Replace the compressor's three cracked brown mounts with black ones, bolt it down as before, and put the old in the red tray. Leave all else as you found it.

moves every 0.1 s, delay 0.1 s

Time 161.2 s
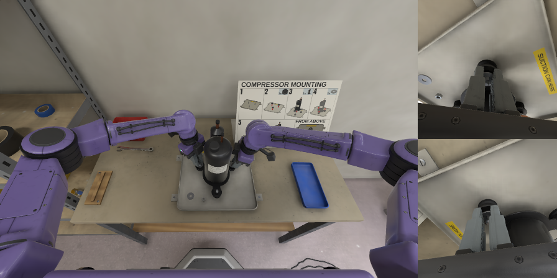C551 R529658343477597507474501404013e608576296 L491657345516597482573500568013e418581307 E500552

R499499498499519500500 L501500501501518500500
hold
R500499499500503501500
L500500500
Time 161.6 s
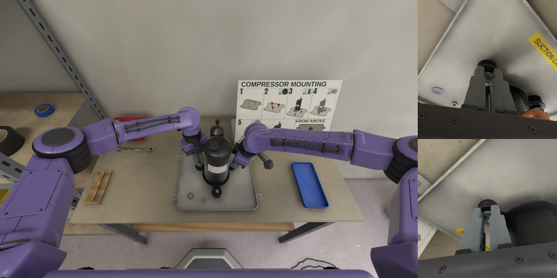C551 R529657342479597511454500411013e608574296 L492657345512597479586500551012e420581308 E500552

hold
hold
hold
hold
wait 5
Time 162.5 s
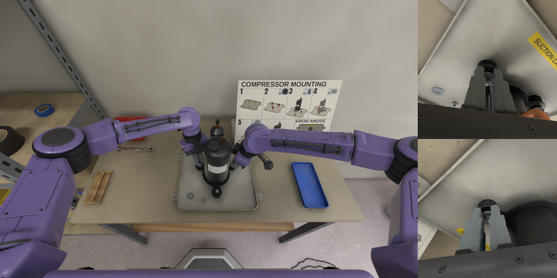C551 R529657342478597511454500411013e608575296 L492657345512597479586500552012e420581308 E500552

hold
hold
hold
L500500500500500500500
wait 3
L500500500500500500514
hold
hold
